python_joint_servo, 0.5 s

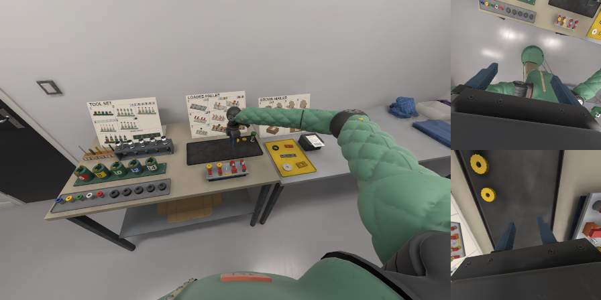R joints 75 38 -93 87 -102 77 -49, 845 -187 77, 0 0 -100, -98 -18 0, 45. L joints 161 54 -105 112 -34 113 -116, 420 263 870, 0 0 -100, 0 -100 0, 110. Torso joints 829. Base. Head -10 45. Camera 143 -13 740, 69 -12 -71, -17 -98 0
right.servo_j([1.309, 0.658, -1.627, 1.526, -1.775, 1.343, -0.851])
right.gripper.move(0.045)
left.servo_j([2.812, 0.935, -1.840, 1.950, -0.601, 1.969, -2.018])
left.gripper.move(0.110)
torso.move(0.829)
base.move(0.000, 0.000, 0.000)
head.move(-0.175, 0.784)

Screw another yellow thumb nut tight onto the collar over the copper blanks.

right.servo_j([1.324, 0.622, -1.654, 1.353, -1.729, 1.300, -1.935])
right.gripper.move(0.048)
left.servo_j([2.812, 0.936, -1.840, 1.951, -0.601, 1.968, -2.018])
